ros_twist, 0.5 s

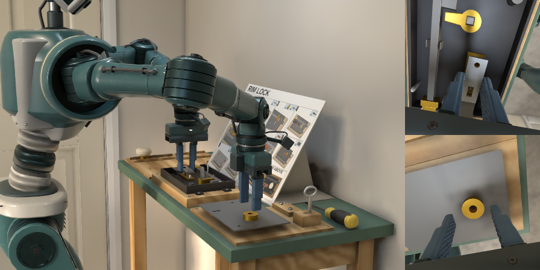R 394 -326 59, 1 1 -100, 1 -100 -1, 50. L 379 35 57, -1 0 -100, -100 2 1, 23. Base. Camera -223 -1514 477, 38 90 -20, 92 -39 0

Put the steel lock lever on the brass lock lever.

right_twist: {linear: {x: 0.000, y: 0.000, z: 0.000}, angular: {x: 0.00, y: 0.00, z: 0.00}}
right_gripper: {position: 0.050}
left_twist: {linear: {x: 0.003, y: -0.001, z: -0.007}, angular: {x: 0.00, y: 0.00, z: 0.02}}
left_gripper: {position: 0.013}
cmd_vel: {linear: {x: 0.000, y: 0.000}, angular: {z: 0.000}}
